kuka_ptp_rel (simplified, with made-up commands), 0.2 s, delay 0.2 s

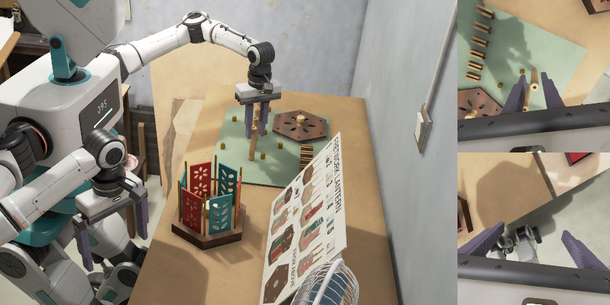R joints 99 74 -74 129 -72 107 -91, 319 -299 148, 0 0 -100, -50 -87 0, 128. L joints 111 53 -104 93 103 -93 -14, 487 304 118, 0 0 -100, -79 -61 0, 33. Torso joints 266. Base. Camera 735 -1008 948, -20 80 -56, 96 27 4

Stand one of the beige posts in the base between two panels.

L: PTP_REL {A1 -2.92, A2 0.20, A3 -0.68, A4 0.55, A5 -2.00, A6 2.97, A7 0.39}
